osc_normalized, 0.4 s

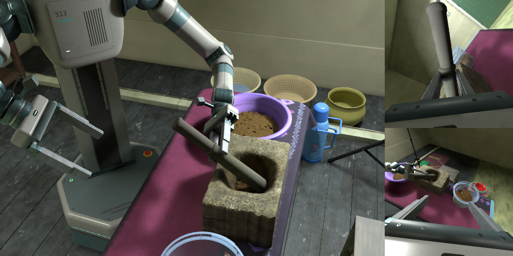R 680 -122 417, 32 66 -68, 90 -44 -1, 128. L 633 239 210, 85 -52 -9, -39 -49 -78, 44. Camera 1399 -167 1036, -71 30 -64, 43 90 -5

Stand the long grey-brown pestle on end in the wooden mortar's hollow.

[0.002, 0.002, -0.001, 0.000, 0.000, 0.000, -1.00, -0.018, -0.026, -0.039, -0.040, 0.034, -0.002, 0.48]
